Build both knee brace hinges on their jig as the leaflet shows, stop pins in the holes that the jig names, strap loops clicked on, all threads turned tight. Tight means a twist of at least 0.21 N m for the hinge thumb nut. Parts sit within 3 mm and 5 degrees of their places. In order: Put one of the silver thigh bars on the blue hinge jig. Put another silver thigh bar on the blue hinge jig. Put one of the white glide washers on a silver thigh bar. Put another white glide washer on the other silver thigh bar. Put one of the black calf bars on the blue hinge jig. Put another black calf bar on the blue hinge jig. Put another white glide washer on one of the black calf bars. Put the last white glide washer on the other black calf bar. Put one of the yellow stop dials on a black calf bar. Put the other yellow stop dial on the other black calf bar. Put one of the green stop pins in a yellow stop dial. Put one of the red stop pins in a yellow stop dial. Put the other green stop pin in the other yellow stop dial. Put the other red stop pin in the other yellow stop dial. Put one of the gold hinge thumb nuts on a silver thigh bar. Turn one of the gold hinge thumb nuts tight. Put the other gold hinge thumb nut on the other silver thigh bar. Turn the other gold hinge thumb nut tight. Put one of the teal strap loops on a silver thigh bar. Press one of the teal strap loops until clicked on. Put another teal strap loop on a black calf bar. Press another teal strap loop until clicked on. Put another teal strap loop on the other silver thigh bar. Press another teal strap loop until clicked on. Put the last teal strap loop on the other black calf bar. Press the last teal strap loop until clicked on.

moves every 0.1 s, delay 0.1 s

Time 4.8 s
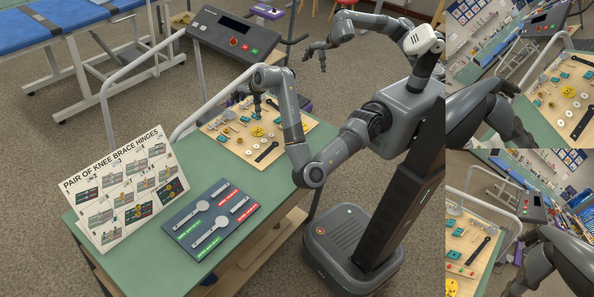C544 R607712607499600500445500584096t517487622i529606624m506607625r482607621e703679623 L527707523499600501554501416096t517513622i529394623m506393625r482393621e572720444

hold
R507500503500502500500
R518500508500504500500
R530500513500507500500
R540500517500509500500
R546500520500511500500
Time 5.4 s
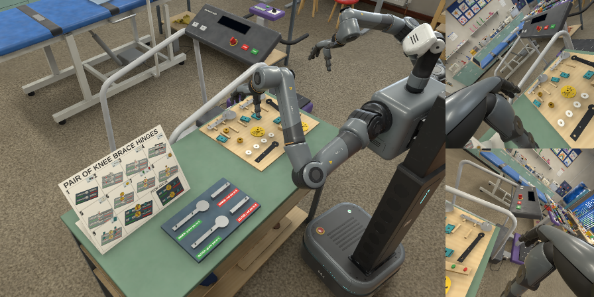C544 R617712611499600500452499588096t517487622i529606624m506607625r482607621e709679624 L527707523499600501554501416096t517513622i529394623m506393625r482393621e572720444

R549500521500512499500
R548500521500512499500
R546500520500511499500
R539500517500509499500
R532500513499508499500
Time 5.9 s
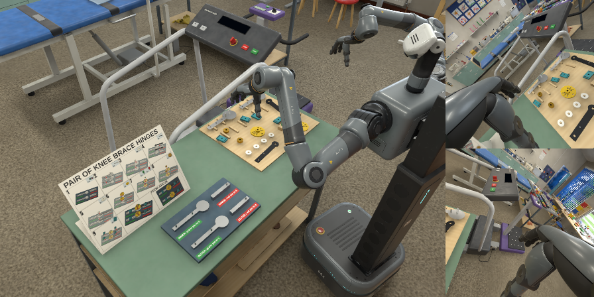C544 R643712623499600500472499596096t517487622i529606623m506607625r482607621e734679622 L527707523499600501554501416096t517513622i529394623m506393625r482393621e572720444

R520499508500505499500
hold
R500500501
hold
hold
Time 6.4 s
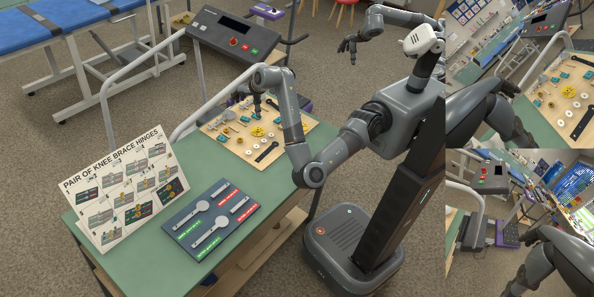C544 R650712626500600500477500597096t517487622i529606623m506607625r482607621e743679619 L527707523499600501554501416096t517513622i529394623m506393625r482393621e572720444

L501500501
L501500507500499499500e497499503
L501502516500497498500e493499508
L502503525499495498500e488498515
L503503532499493498500e485496519
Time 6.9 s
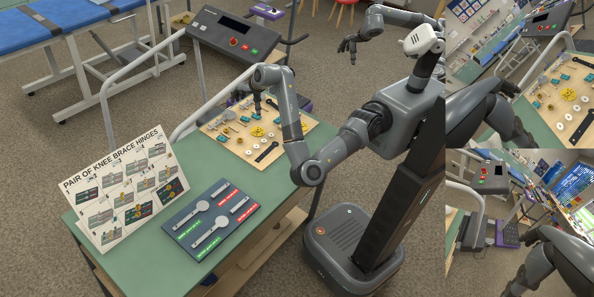C544 R650712625500600500477500597096t517487622i529606623m506607625r482607621e743679619 L527708528501600500557500418096t517513622i529394623m506393625r482393621e571719446

L504502536499491498500e483494523
L505501538499490499500e483492524
L505499536500489500500e485488522
L504498532500489501500e488488518
L503498527501489502500e490488517
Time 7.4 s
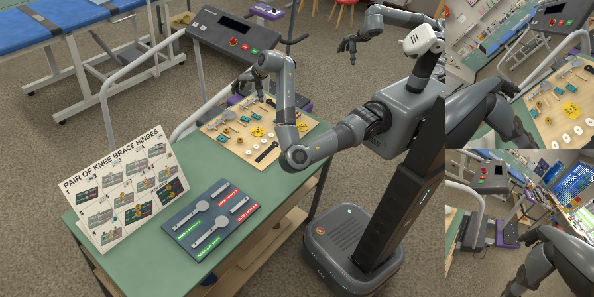C544 R650712626500600500477500597096t517487622i529606623m506607625r482607621e743679619 L530708548504600499571496430096t517513622i529394623m506393625r482393621e562714458

L502497521501491503500e492491515
L502498514501493503500e495494510
L501498507
hold
L500500500500500500500
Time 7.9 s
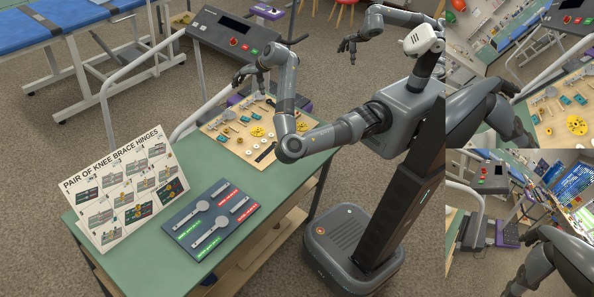C544 R650712626500600500477500597096t517487622i529606623m506607625r482607621e743679619 L531707556500600500580500440096t517513622i529394623m506393625r482393621e558709465

hold
hold
hold
B499500497
B498500491
B497500484
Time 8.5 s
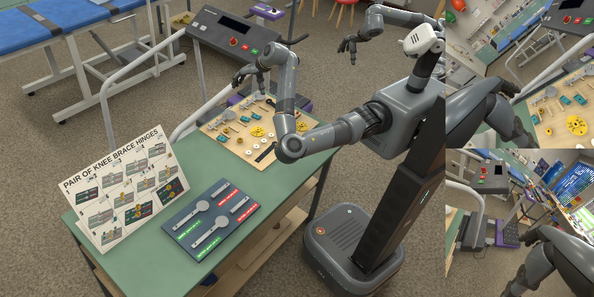C544 R650712626500600500478500597096t517487622i529606623m506607625r482607621e743679619 L531707557500600500580500439096t517513622i529394623m506393625r482393621e558709465

B495500477
R502500500 B493500472
B492500466
L501499500 B491500461
L501500501 B490500456
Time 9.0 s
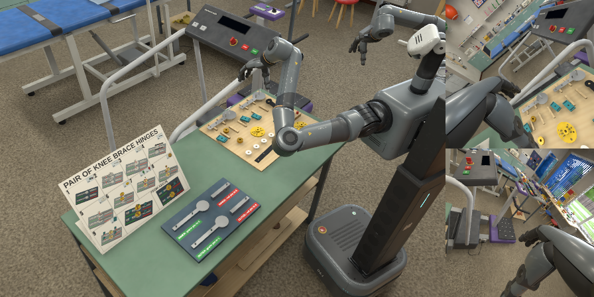C544 R665712625500600500488500599096t517487622i529606623m506607625r482607621e754679610 L539707569500600500573500432096t517513622i529394623m506393625r482393621e557709474

B489501451
R501500500 B488501446
B486501441
B485501437
R501499499500501500500 B485501433
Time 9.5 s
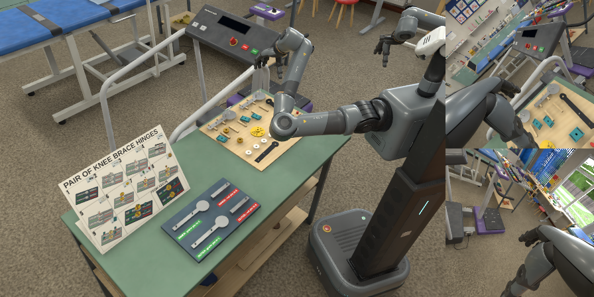C544 R693712620500600500508500600096t517487622i529606623m506607625r482607621e777679588 L558707591500600500557500418096t517513622i529394623m506393625r482393621e556709493

B484501429
L501500501 B483501427
R500500500 B482501424
B482502421
B481502418
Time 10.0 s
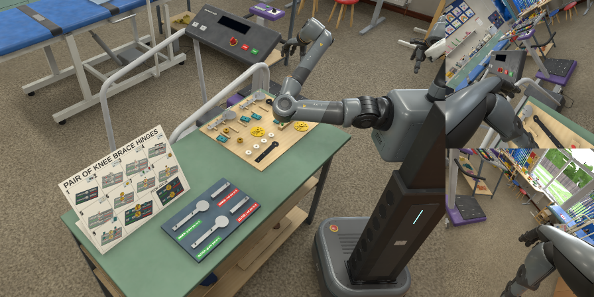C544 R728712605500600500536500593096t517487622i529606623m506607625r482607621e799679552 L591707614500600500533500405096t517513622i529394623m506393625r482393621e561709520

B481502417
B481502418
B481502417
B480502417
B480502418
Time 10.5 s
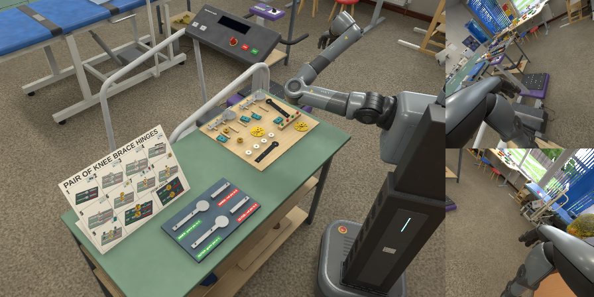C544 R762712575500600500564500577096t517487622i529606623m506607625r482607621e812679503 L634707628500600500501500400096t517513622i529394623m506393625r482393621e576709548

B481502419
B482502420
B482502421
B482502423
B483502426
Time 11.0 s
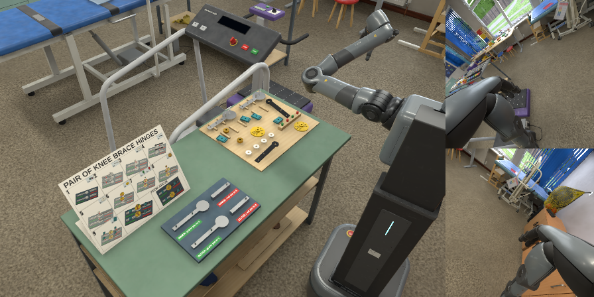C544 R784712538500600500585500553096t517487622i529606623m506607625r482607621e809679453 L679707627500600500470500405096t517513622i529394623m506393625r482393621e599709569

B483502430
B484502433
B485502436
L499500501 B487502440
B487502444
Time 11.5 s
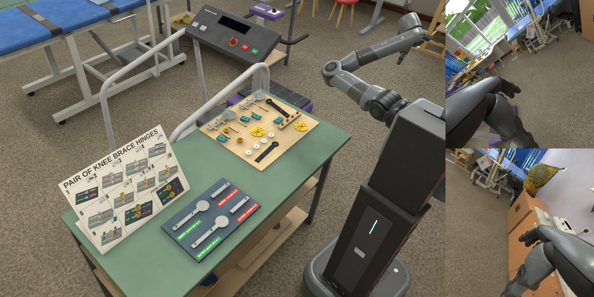C544 R792712502500600500596500529096t517487622i529606623m506607625r482607621e794679412 L715707616500600500446500416096t517513622i529394623m506393625r482393621e623709581

R500500501 B488501449
L499500500 B490501455
B491501460
B492501463
B493501469
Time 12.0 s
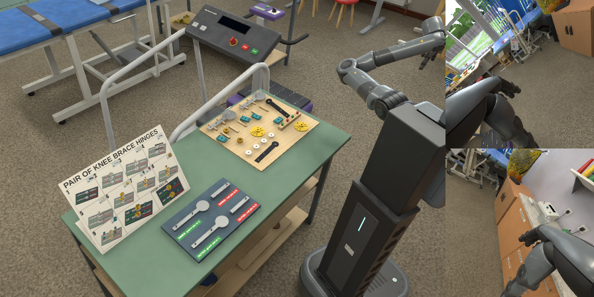C544 R793712477500600500599500511096t517487622i529606623m506607625r482607621e777679387 L737707603500600500431500427096t517513622i529394623m506393625r482393621e641709585

B495501475
R500500501 L499500500 B496501481
L499500501 B498501487
R500500501500499500500 L499500501 B499501493
R500500501 B500501499
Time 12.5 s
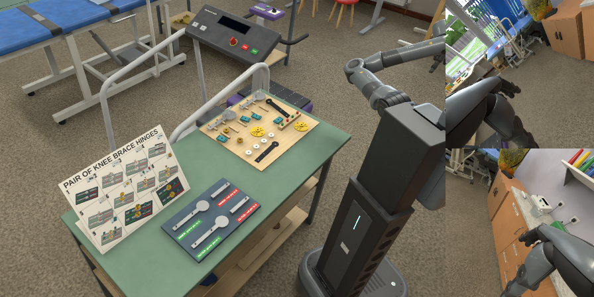C544 R792712467500600500600500504096t517487622i529606623m506607625r482607621e768679377 L745707597500600500426500432096t517513622i529394623m506393625r482393621e650709586

B500501507
L500500500 B500501517
B500501527
L498500502 B500501535
R499500502 B500501542
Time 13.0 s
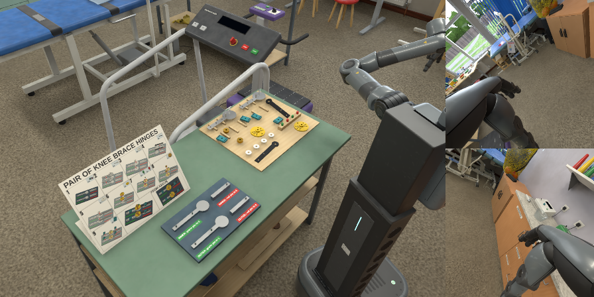C544 R791712474500600500599500511096t517487622i529606623m506607625r482607621e771679381 L737707601500600500430500428096t517513622i529394623m506393625r482393621e644709585

B500501549
B500501556
L499500500 B500501561
B499501566
L499500500500499500500 B499501571
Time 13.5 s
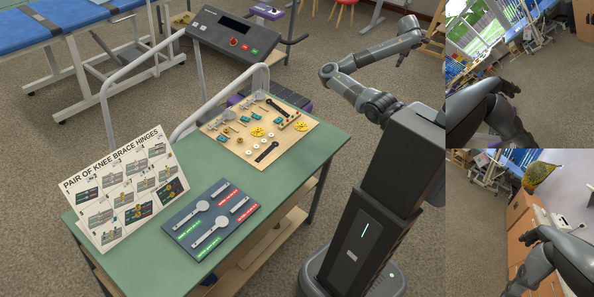C544 R785712500500600500595500531096t517487622i529606623m506607625r482607621e785679404 L705707612500600500447500415096t517513622i529394623m506393625r482393621e620709578

R499499500 B499501576
B499501579
L499500500 B499501580
B499501582
B499501582
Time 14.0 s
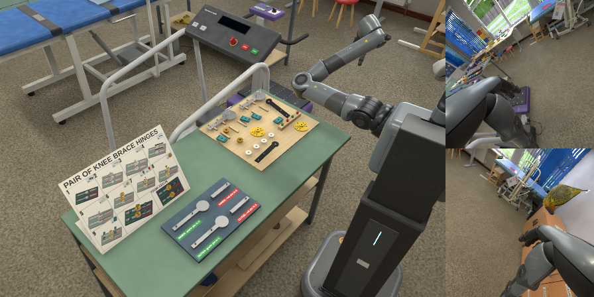C544 R767712532500600500582500557096t517487622i529606623m506607625r482607621e795679439 L658707617500600500474500403096t517513622i529394623m506393625r482393621e587709559

B499501581
B499502579
B499502577
B499502573
B499502569
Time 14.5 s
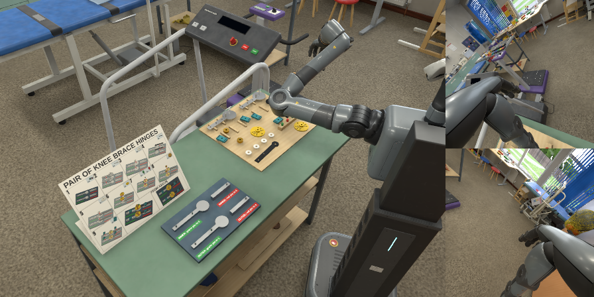C544 R740712558500600500561500579096t517487622i529606623m506607625r482607621e794679479 L610707606500600500504500400096t517513622i529394623m506393625r482393621e560709530

B499502563
L501500500 B499502557
B499502551
L501499500 B499502544
L501499500 B500502537
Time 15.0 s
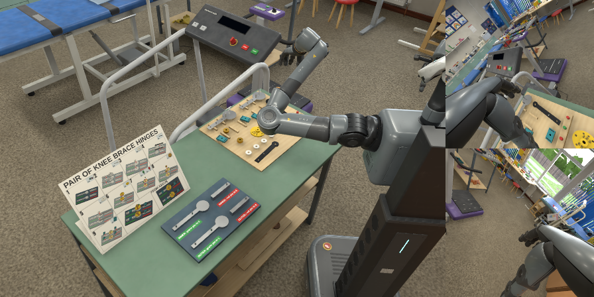C544 R715712572500600500542500591096t517487622i529606623m506607625r482607621e785679508 L578707589500600500527500404096t517513622i529394623m506393625r482393621e545709503

R501500499 B500502528
B500502519
R502500500 B499502510
L502499501500501500500
hold
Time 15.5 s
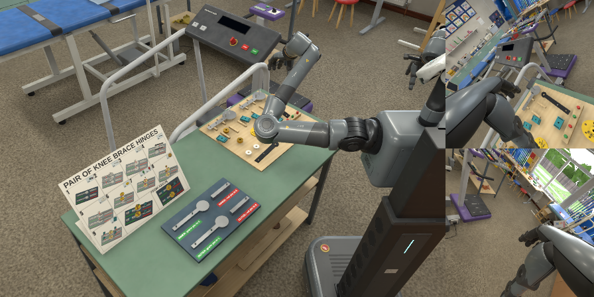C544 R706712575500600500534500594096t517487622i529606623m506607625r482607621e780679519 L568707582500600500534500406096t517513622i529394623m506393625r482393621e541709491

L501500500
hold
hold
hold
B500500500
Lm500503500
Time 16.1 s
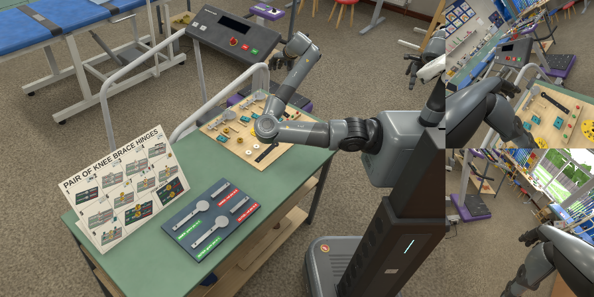C544 R706712575500600500534500594096t517487622i529606623m506607625r482607621e780679518 L568707582500600500534500406096t517513622i529394623m506393625r482393621e541709490

Lm500519498r501513502
Lm500547484r504545493
Li500501500m500555461r505560469
Lm500539456r503547451
Lm500515469r501521456
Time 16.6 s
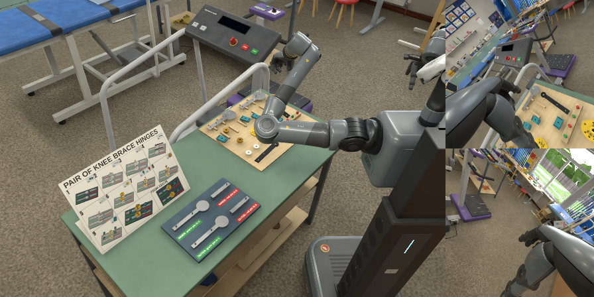C544 R706712575500600500534500594096t517487622i529606623m506607625r482607621e780679519 L568707582500600500534500406074t517513622i529395624m506449597r487449602e541709490

hold
Lm500501496
Lt500499500i500503501r500500497
L498505504500499500500t500494502i499512502m500500499
L495512509500498500500t500488502i499516499
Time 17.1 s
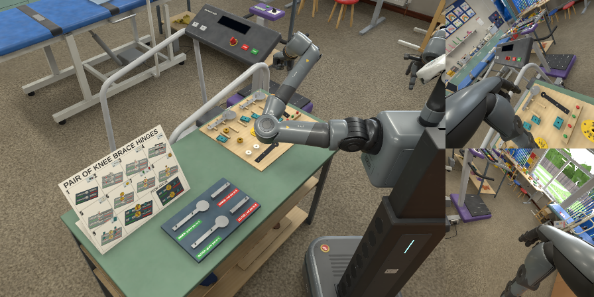C544 R706712575500600500534500594096t517487622i529606623m506607625r482607621e780679519 L568707582500600500534500406069t517513622i529397624m506456576r487460567e541709490

L492521515500496500500t500486502i499513497
L489528521500494500500t500490499i499510490
L487534526500492500500t500492494i499511486
L485538529501489500500t500491488i499511488
L485541531501488501500t500489485i500503494
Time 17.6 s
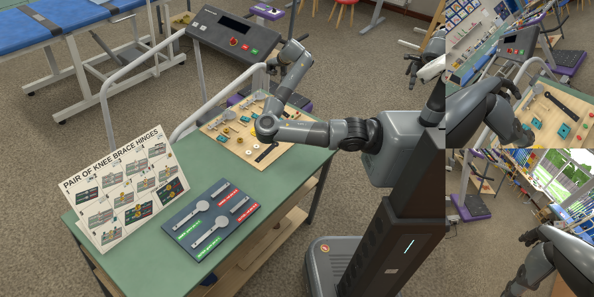C544 R706712575500600500534500594096t517487622i529606623m506607625r482607621e780679519 L563722593500600499544499410039t517494621i527421612m506456575r487460567e542710493

L485542531501487501500t500490489i500503499
L484542531501487500500t500498502i500505499
L484542532501487500500t500504503i500501500
L484542532501486501500t500498498i500501500
L485542532501486501500t500498495
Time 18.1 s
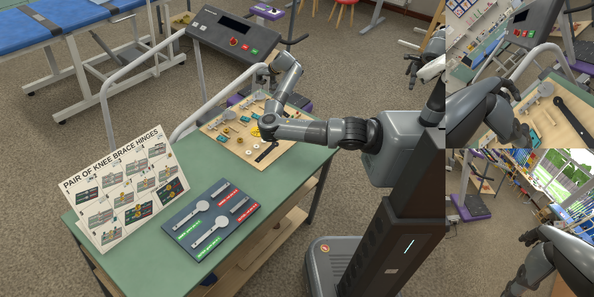C544 R706712575500600500534500594096t517487622i529606623m506607625r482607621e780679519 L554745611500600499565499424029t517487613i526426609m506456575r487460567e547718504

L485542531501487500500
L485541531501489500500t500498498
L486537528501491501500t500492498i499506498m500500499r500500499
L488532524501492501500t500499500i500501500m500500499
L490525518501494501500t500500501i500499500m500500501r500499500
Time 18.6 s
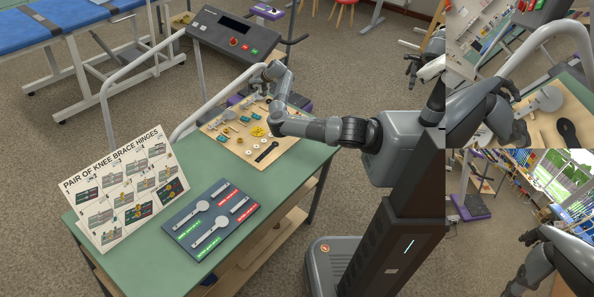C544 R706712575500600500534500594096t517487622i529606623m506607625r482607621e780679518 L546766627500600499580499439020t517479607i526430608m506456574r487460566e559727520

L494518512501497501500t500501501i500497501m500500501r500500501
L497510507501498500500
L499504502
hold
hold
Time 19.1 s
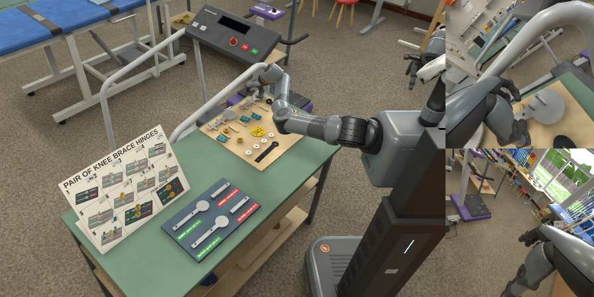C544 R706712575500600500534500594096t517487622i529606623m506607625r482607621e780679518 L544773632500600500582500443022t517480608i526427609m506456575r487460567e566729526

L500508502501500501500t500499500i500501500
L500515504501500502500t500497500
L500515503t500492498i499507498m500500498r500500498
L501510501t500498500i500502500m500500499r500500499
Lt500498499i500503499
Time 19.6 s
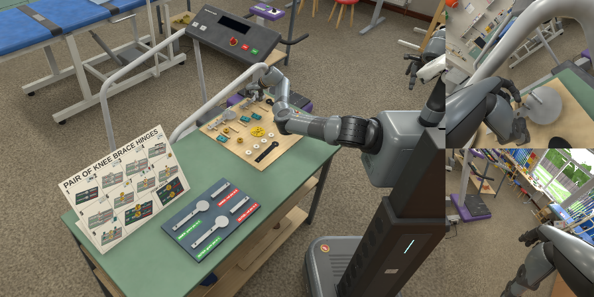C544 R706712575500600500534500594096t517487622i529606623m506607625r482607621e780679519 L543779633499600501583502444015t517475607i526431608m506456574r487460566e567731527

Lt501489496i499511495m500500498r500500498
Lt500499500i500501501m500500501r500500501
L500500500t501495499i500506499m500500499r500500499
Lt499504502i500499503m500500502r500500502
Lt500499501i500503501m500500501r500500501
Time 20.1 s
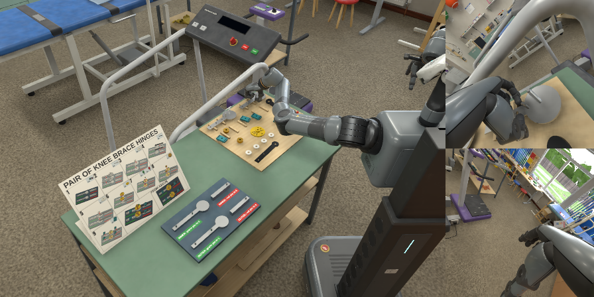C544 R706712575500600500534500594096t517487622i529606623m506607625r482607621e780679519 L544779633499600501583502444006t518470606i525438607m506456574r487460566e568731527

Lt500499502i500503502
Lt500498501i500504501
Lt500497501i500504501
Lt499497500i499505500
Lt499497500i499505500
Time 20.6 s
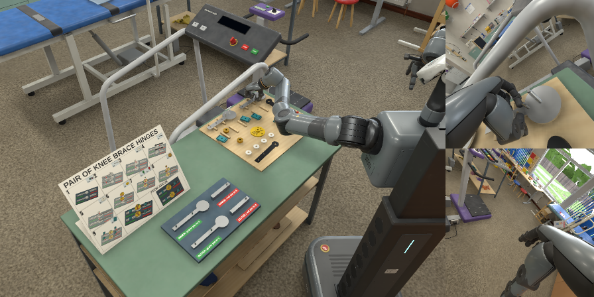C544 R706712575500600500534500594096t517487622i529606623m506607625r482607621e780679519 L544779633499600501583502444002t518468607i525442609m506456575r487460567e568731527

Lt500497500i500505500
Lt500497500i499505500
Lt500496500
Lt500496500
Lt500496500
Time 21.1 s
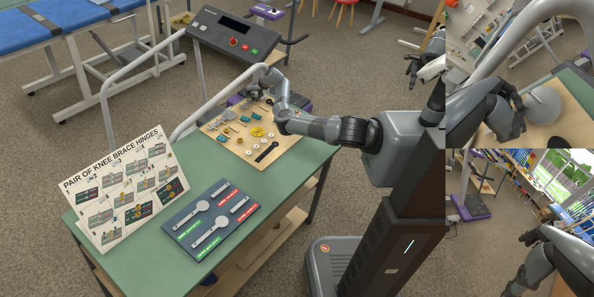C544 R706712575500600500534500594096t517487622i529606623m506607625r482607621e780679519 L544779633499600501583502444000t517463607i524450609m506456575r487460567e568731527

Lt500496500
Lt500496500
Lt501494497i499507496m500500499r500500499
Lt503487492i499514490m500500497r500500497
Lt504481487i498519484
Li499517486m500500497r500500497
Lt504486492i499513490m500500497r500500497
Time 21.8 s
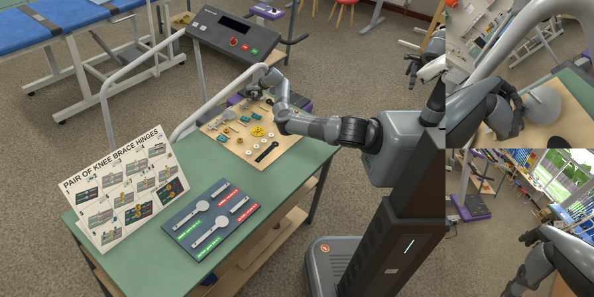C544 R706712575500600500534500594096t517487622i529606623m506607625r482607621e780679519 L543779633499600501583502444000t516458606i524452608m506456572r487460564e568731527

L500500500t504492497i499506496m500500497r500500497
Lt505492497i500507495m500500497r500500497
Lm500500497r500499498
Lt505490495
Lt504491496m500500497r500499498
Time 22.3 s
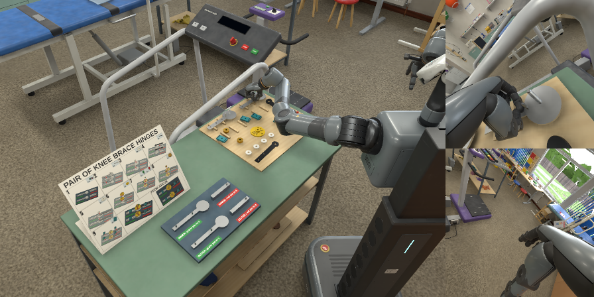C544 R706712575500600500534500594096t517487622i529606623m506607625r482607621e780679519 L544779633499600501582502444000t515457606i524452607m506456567r487459560e568731527

L500500500m500500499r500499499
hold
Lm500500501r500500501
hold
Lm500500501
Lt504492496i499507495m500500501
Lt504499499i500500498m500500503r500500502
L500499500t502512502i501485501m500500506r500501505
Lt501519502i502477502m500500506r500501507
L500498500t502518501i502479502m500500505
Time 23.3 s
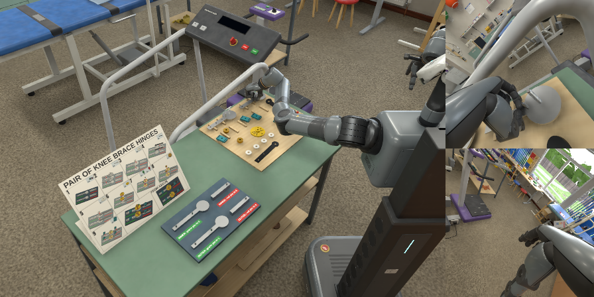C544 R706712575500600500534500594096t517487622i529606623m506607625r482607621e780679519 L544779633499600501583502444000t516463607i525444608m506456571r487459563e568731527

Lt501516501
L500497500
L500489500t500503500e495493499
L500482500
L500487499
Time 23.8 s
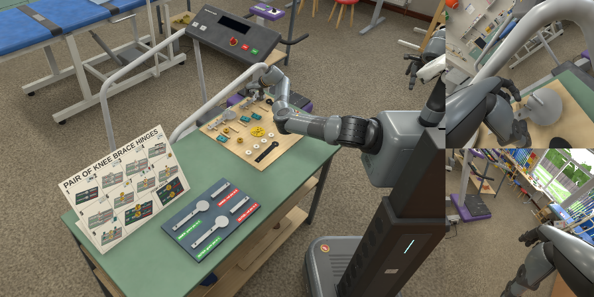C544 R706712575500600500534500594096t517487622i529606623m506607625r482607621e780679519 L544775633498600501582502443023t517481608i526427609m506456575r487459567e567730527

L500496499
L499500500
hold
hold
L500501500
L500503500500501499500
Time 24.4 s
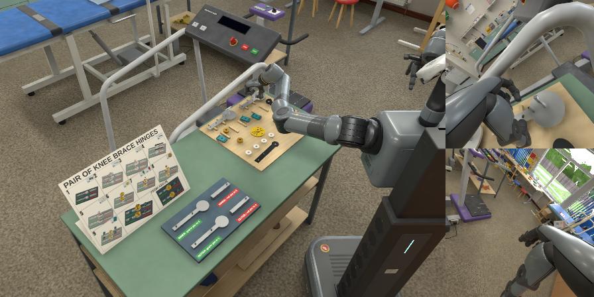C544 R706712575500600500534500594096t517487622i529606623m506607625r482607621e780679518 L543773633499600501583502444023t518481608i526427609m506456575r487459567e566728526

L500503500
L500501500500500500500
hold
hold
L501507499t500495500i500505499
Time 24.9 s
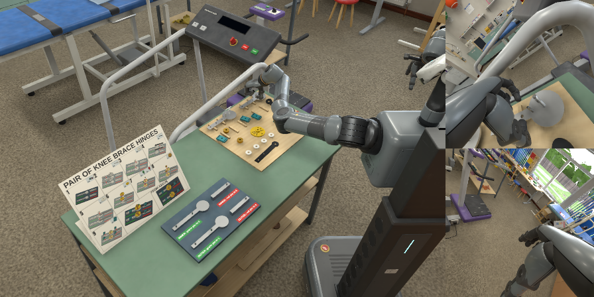C544 R706712575500600500534500594096t517487622i529606623m506607625r482607621e780679518 L543774633499600501582501443023t518481608i526427609m506456575r487459567e566729527

L501514500
L500514500
L500509500t500498500i500502500
Lt500498499i500504499m500500499r500500499
Lt500501500i500501500m500500501r500501500
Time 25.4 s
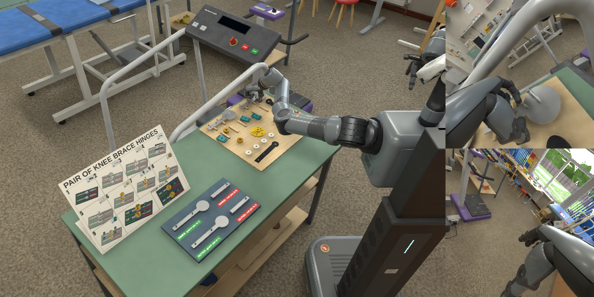C544 R706712575500600500534500594096t517487622i529606623m506607625r482607621e780679518 L544780633499600501582501443015t518475608i526432609m506456575r487459567e567730527

Lt500499499i500503499m500500501
L500500500t500500501i500498501
Lt500498501i500502501
Lt500496501i500504501r500499500
Lt500495500
Li500505500
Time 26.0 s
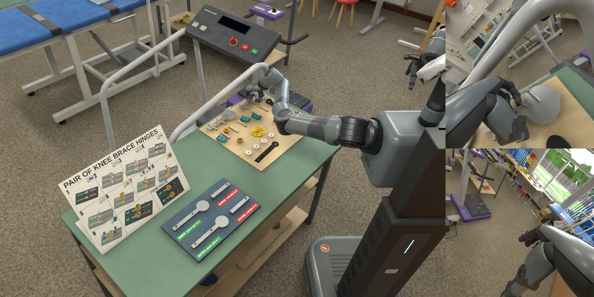C544 R706712575500600500534500594096t517487622i529606623m506607625r482607621e780679518 L544780633499600501582501443010t518472608i525437609m506456575r487460567e567731526

Lt500501500i500501500
Lt500498498i500504498m500500498r500500499
Lr500500498
Lt500496498i499504498m500500497
Lr500500498
Li500505498
Lt501495499m500500499
Li500506498m500500499r500500499
Lt501494498i499507497m500500498
hold
